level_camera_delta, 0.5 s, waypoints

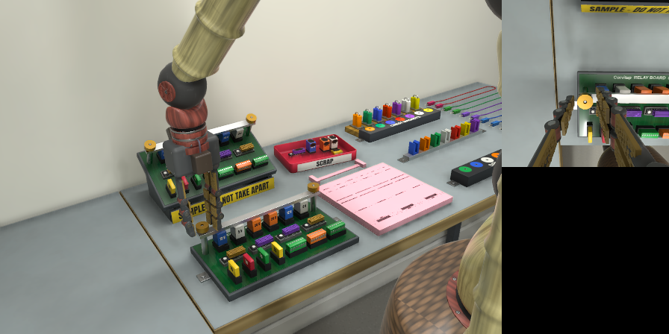R -126 493 735, 1 100 0, 83 -1 55, 38. Base. Camera 589, -3 46 89, 100 6 0

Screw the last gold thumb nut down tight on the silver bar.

R500501500500480500476 B500500500
